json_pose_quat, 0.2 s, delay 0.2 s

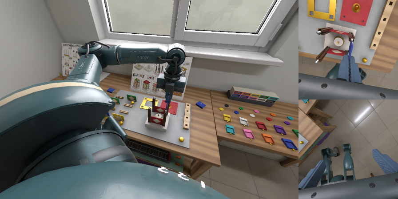R 361 -208 382, 0 0 -100, 0 -100 0, 110. L 399 281 192, 0 0 -100, 50 -87 0, 2. Base. Head 48 42. Camera 85 63 529, 49 56 -67, 75 -66 0
{"right": {"position": [0.361, -0.208, 0.382], "rotation": [0.000, -1.000, 0.000, 0.000], "gripper": 0.110}, "left": {"position": [0.399, 0.281, 0.192], "rotation": [0.001, -0.966, -0.259, 0.000], "gripper": 0.002}, "base": [0.000, 0.000, 0.000], "head": [0.845, 0.732]}

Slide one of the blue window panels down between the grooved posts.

{"left": {"position": [0.398, 0.280, 0.184], "gripper": 0.000}}
